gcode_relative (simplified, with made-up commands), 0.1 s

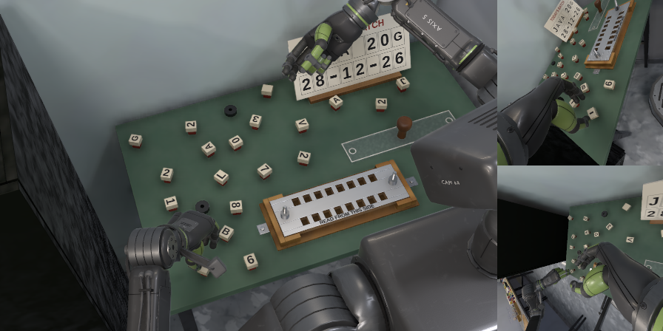R 544 46 293, -60 78 -16, 59 30 -75, 33, tips 15 22 124, 24 70 125, 6 71 125, -10 41 66, -21 39 60. L 350 310 82, 1 0 -100, -75 67 -1, 36, tips 15 -21 124, 24 -71 125, 6 -71 125, -10 -40 66, -21 -39 60. Base. Camera -216 355 1130, 57 -15 -81, -32 -95 -5

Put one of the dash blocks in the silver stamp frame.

T1 G91 G1 X2.8 Y1.2 Z3.1 A3.8 B8.2 C-3.0 S33.0
T2 G91 G1 X0.4 Y0.6 Z-2.5
T2 M100 (thumb) 0.0 -1.5 -0.5
T2 M100 (index) -0.2 -0.9 -0.2
